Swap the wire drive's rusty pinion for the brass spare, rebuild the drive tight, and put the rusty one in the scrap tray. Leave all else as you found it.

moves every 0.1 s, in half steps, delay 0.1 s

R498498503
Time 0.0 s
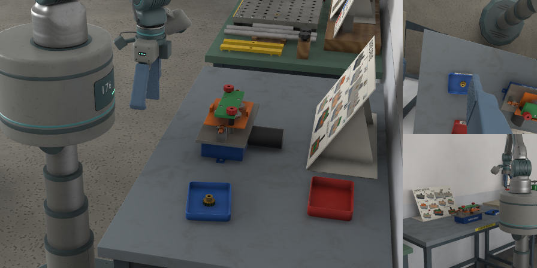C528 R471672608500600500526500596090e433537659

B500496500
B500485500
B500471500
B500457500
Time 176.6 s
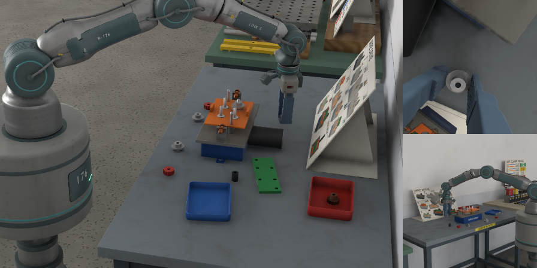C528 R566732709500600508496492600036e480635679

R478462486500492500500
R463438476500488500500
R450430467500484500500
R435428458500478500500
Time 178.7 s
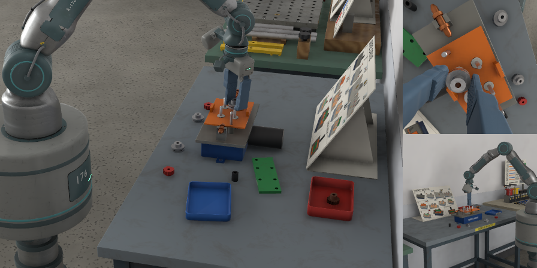C528 R523709681496600506447493584036e449589663

R497506498
R496508499
R497510498
R497508498
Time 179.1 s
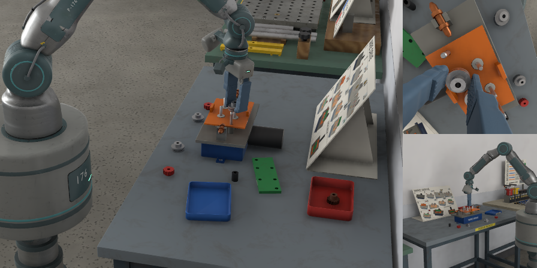C528 R523711681496600506447493584036e450590663

R497508498
R497508498
R497510498
R497508498
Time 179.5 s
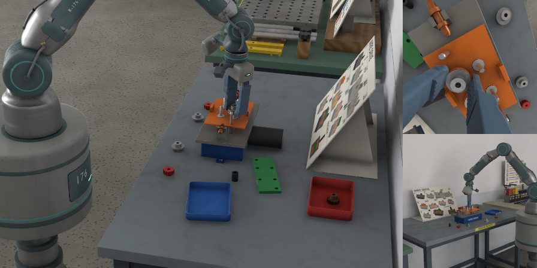C528 R523713681496600506447493584036e451591663

R497508498
R497508498
R497508498
R497508498
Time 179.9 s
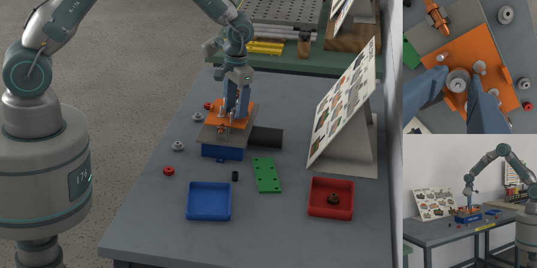C528 R523716681496600506447493584036e452592663

R497508498
hold
R497496498
hold
hold
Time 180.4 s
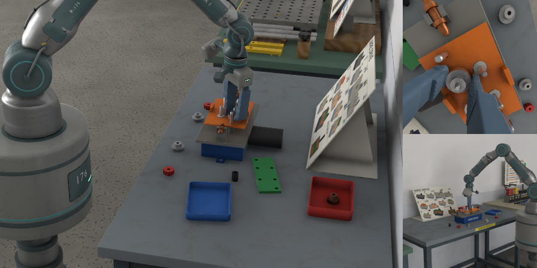C528 R523716681496600506447493584036e453592663

hold
hold
hold
R497498498500500500511
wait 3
R498496499
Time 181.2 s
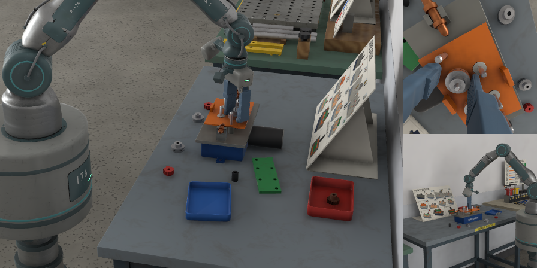C528 R523716681496600506447493584047e453592663

hold
R498492499
R496474502
R493452503
R484428502501502498500
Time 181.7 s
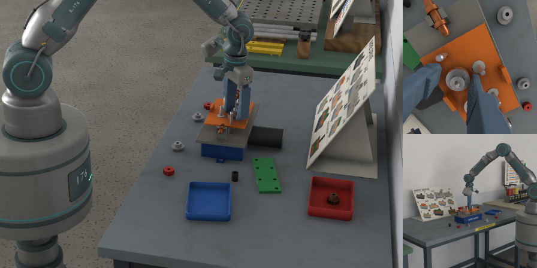C528 R522710681496600506447493584047e450590663

R468424498500506500500
R435458494500512500500
R407504489502518501500
R393536488502520501500
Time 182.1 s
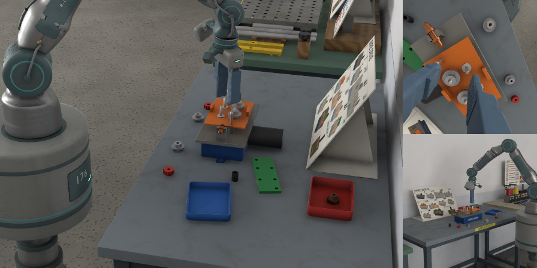C528 R511704680497600507453493588047e439582661

R397546490500520500500
R403556492499518502500
R410564492501516503500
R429576492502512501500
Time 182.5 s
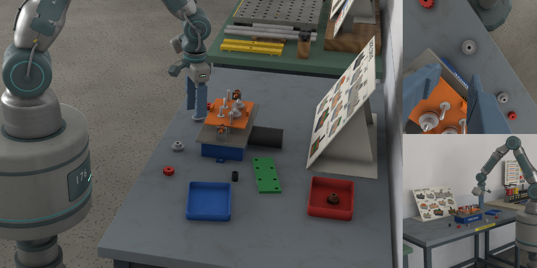C528 R491716678497600507466492594047e433579661

R449582493500510500500
R469570496500506500500
R481546497
R488520497
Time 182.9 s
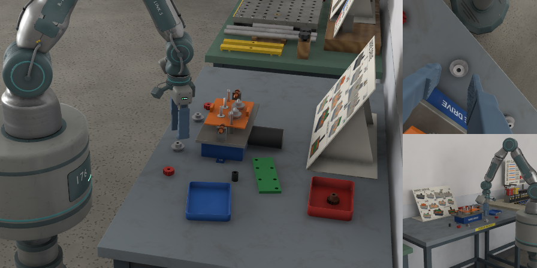C528 R484730677498600507470492595047e440583663

R494504498
hold
hold
R498518499
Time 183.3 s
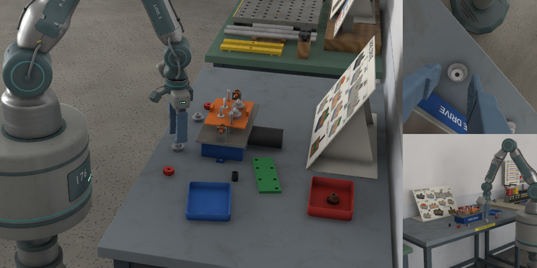C528 R484731677498600507470492595047e440583663

R498536499
R501546498
R499540497
R498524496
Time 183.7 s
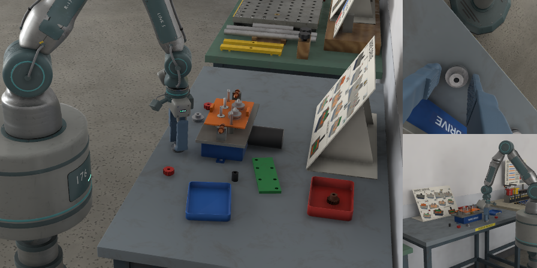C528 R484741677497600507470492595047e448589664

R499506494
hold
hold
hold
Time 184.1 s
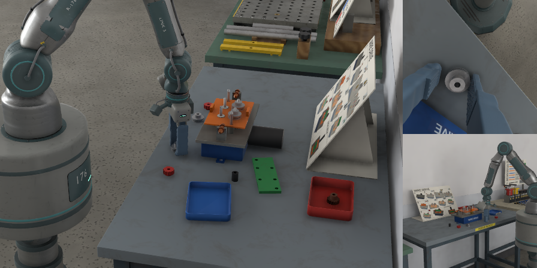C528 R484741677498600507470492595047e449589664

R498498499500502500460
R498498499500502500460
R497498498500500500460
R497498498500500500462
hold
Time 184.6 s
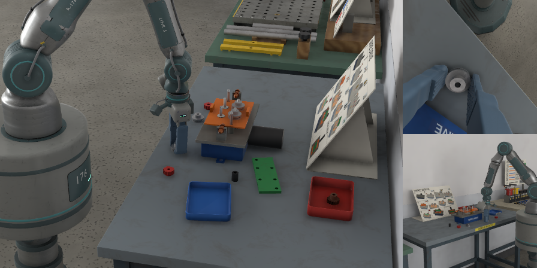C528 R484741677498600507471492595037e449589664

hold
R498488499
R498470499
R498456499
R498454499
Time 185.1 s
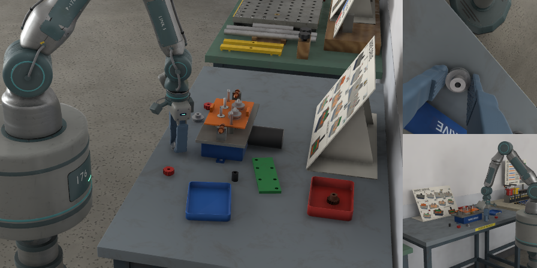C528 R484736677498600507471492595037e445586663

R498466499
R498482499
hold
hold
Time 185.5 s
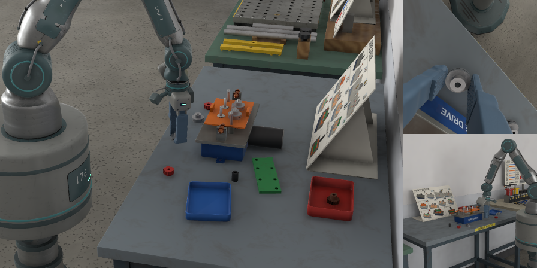C528 R484732677498600507471492595037e442584663

R507478504500504500500
R520458510500508500500
R535432520500514500500
R545420527500518500500
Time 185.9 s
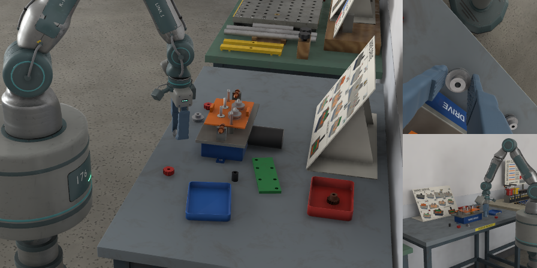C528 R488725679498600508476492597037e438582662

R558414533500524500500
R568422539500528500500
R579436547500532500500
R586450551501534498500
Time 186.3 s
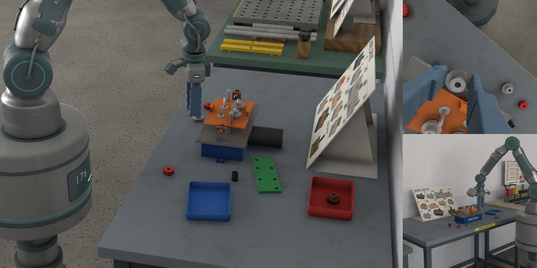C528 R500711686499600507493492599037e435581664

R588466552501536498500
R583480549501534498500
R561502535501526498500
R535518520502516497500
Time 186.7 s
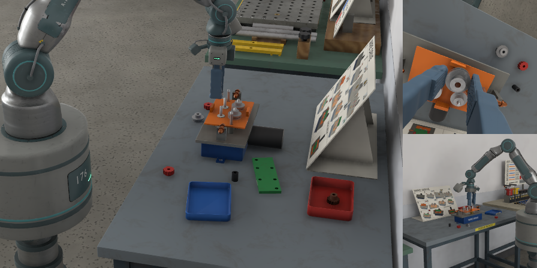C528 R519706697500600507519493598037e444587669

R512516508
R502504501
hold
hold
